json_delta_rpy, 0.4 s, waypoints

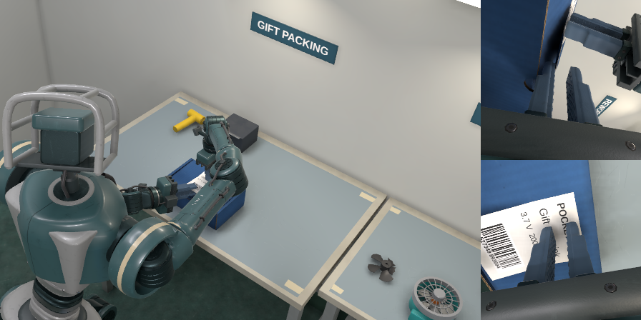R 568 0 88, 0 1 -100, 100 -1 0, 14. L 472 1 93, 91 -36 -19, 21 0 98, 14. Base. Camera -525 -781 1312, 65 40 -65, 59 -81 9

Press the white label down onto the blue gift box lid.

{"right": {"position": {"x": 0.3, "y": 0.3, "z": -7.1}, "rotation": {"roll": 0.1, "pitch": 0.4, "yaw": 0.1}, "grip": 0.13}, "left": {"position": {"x": -7.5, "y": 6.9, "z": 8.0}, "rotation": {"roll": 0.0, "pitch": 0.1, "yaw": -0.1}}, "base": {"forward": -0.3, "left": 0.2, "turn_left": 0.0}}
